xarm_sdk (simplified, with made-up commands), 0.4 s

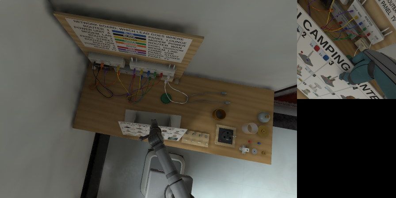R 449 227 262, -19 -2 -98, 98 11 -19, 0, tips 12 35 104, 18 44 105, 4 44 105. Base. Camera 406 260 1356, 19 2 -98, 19 -98 1
arm.set_servo_cartesian([448.7, 227.4, 261.6, -169.0, 0.1, 96.5])
arm.set_gripper_position(0)
arm.move_thumb(12.1, 35.0, 104.2)
arm.move_index(18.0, 44.1, 104.7)
arm.move_middle(3.7, 43.8, 105.3)
base.move(0.0, 0.0, 0.0)

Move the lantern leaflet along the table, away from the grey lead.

arm.set_servo_cartesian([483.1, 227.9, 247.6, -162.6, -0.1, 96.5])
arm.set_gripper_position(4)
arm.move_thumb(13.5, 69.2, 83.1)
arm.move_index(16.0, 21.6, 91.2)
arm.move_middle(4.3, 29.6, 96.5)
